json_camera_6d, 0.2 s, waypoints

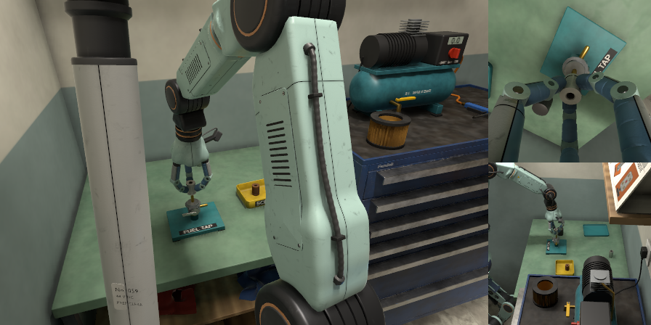R -138 58 805, -7 80 59, 29 58 -76, 15, tips 0 -13 146, 15 9 146, -14 8 146. Base. Camera 557, -1 -88 -48
{"arm": {"position": [-0.138, 0.058, 0.805], "rotation": [0.955, -0.116, 0.274, 0.289, 0.583, -0.759], "gripper": 0.015, "thumb": [0.000, -0.013, 0.146], "index": [0.015, 0.009, 0.146], "middle": [-0.014, 0.008, 0.146]}, "base": [0.000, 0.000, 0.000]}

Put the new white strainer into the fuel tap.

{"arm": {"position": [-0.140, 0.063, 0.810], "rotation": [0.955, -0.113, 0.273, 0.290, 0.531, -0.796], "gripper": 0.000, "thumb": [0.000, -0.003, 0.140], "index": [-0.002, 0.001, 0.137], "middle": [0.002, 0.000, 0.136]}, "base": [0.000, 0.000, 0.000]}
